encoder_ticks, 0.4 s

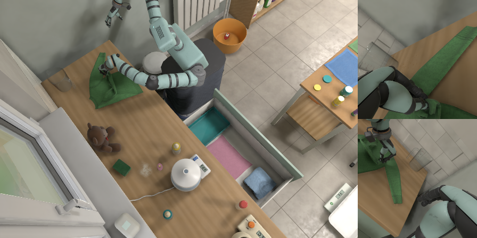R joints 92 139 -33 119 153 -96 52, 369 -384 475, 0 0 -100, 100 0 0, 81, tips 13 -10 103, 18 89 104, 3 90 105. L joints 129 18 -82 62 109 -69 55, 598 -189 312, 0 0 -100, -75 66 0, 0, tips 12 -33 105, 18 -43 106, 3 -41 105. Torso joints 96. Base. Camera 732 912 1883, -20 -32 -93, -82 57 -1
3097,3627,1668,3404,3794,951,2639,81,13,-10,103,18,89,104,3,90,105,3520,2253,1113,2755,3284,1258,2672,0,12,-33,105,18,-43,106,3,-41,105,96,0,0,2048

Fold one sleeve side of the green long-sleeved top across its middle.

3097,3627,1669,3404,3794,951,2639,81,13,-10,103,18,89,104,3,90,105,3542,2278,1100,2808,3284,1242,2746,1,18,-74,80,15,-16,90,5,-30,98,96,0,0,2048
